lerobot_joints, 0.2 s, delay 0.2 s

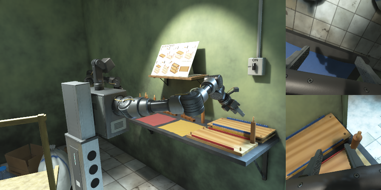R joints 131 80 -113 89 -70 -20 -58, 546 -700 991, 61 -36 -70, -50 -86 0, 53. L joints 121 47 -128 106 -71 16 144, 503 385 854, 0 0 -100, 0 100 0, 110. Torso joints 590. Base. Camera -683 -1139 1368, 69 70 -19, 70 -71 -6
{"right_j1.pos": 131.1, "right_j2.pos": 80.0, "right_j3.pos": -113.4, "right_j4.pos": 89.3, "right_j5.pos": -70.3, "right_j6.pos": -20.4, "right_j7.pos": -57.6, "right_grip.pos": 48, "left_j1.pos": 121.3, "left_j2.pos": 47.0, "left_j3.pos": -128.1, "left_j4.pos": 105.7, "left_j5.pos": -70.8, "left_j6.pos": 16.2, "left_j7.pos": 144.4, "left_grip.pos": 100, "t1.pos": 589.9, "forward.pos": 0.0, "left.pos": 0.0, "turn_left.pos": 0.0}

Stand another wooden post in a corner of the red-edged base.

{"right_j1.pos": 127.4, "right_j2.pos": 75.3, "right_j3.pos": -111.7, "right_j4.pos": 96.7, "right_j5.pos": -70.1, "right_j6.pos": -20.0, "right_j7.pos": -50.1, "right_grip.pos": 51, "left_j1.pos": 121.3, "left_j2.pos": 47.1, "left_j3.pos": -128.2, "left_j4.pos": 105.7, "left_j5.pos": -70.7, "left_j6.pos": 16.2, "left_j7.pos": 144.3, "left_grip.pos": 100, "t1.pos": 589.7, "forward.pos": -0.3, "left.pos": 0.0, "turn_left.pos": 0.0}
